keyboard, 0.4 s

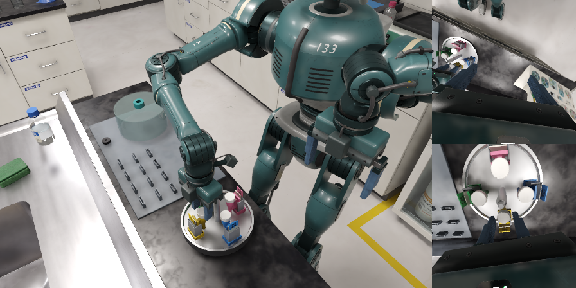R -55 692 513, -1 100 -1, 68 0 -73, 37. L 215 472 428, 0 100 0, 68 0 -73, 110. Base. Camera 797, -2 67 74, 100 3 0

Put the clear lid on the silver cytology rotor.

R> a26 r44 w50 e6 z17
